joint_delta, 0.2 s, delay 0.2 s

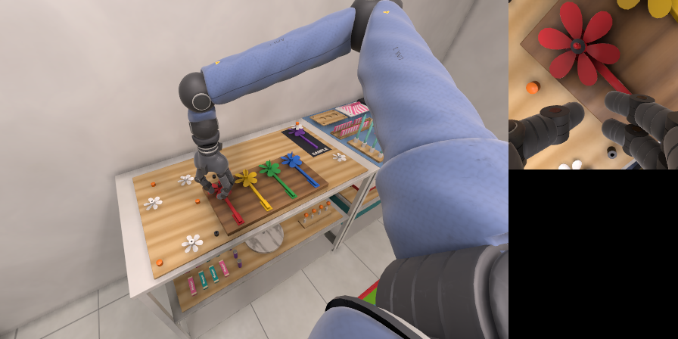R joints 111 37 -115 121 -72 8 -53, 647 -163 108, 1 -1 -100, -71 -71 0, 18, tips 0 -20 176, 15 20 177, -15 20 177. Torso joints 632. Base. Head -28 41. Camera 131 -45 659, 66 -35 -66, -47 -89 0

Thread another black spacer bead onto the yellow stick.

R463481519577500448946501t500499501i500500501m500500501 B500500500
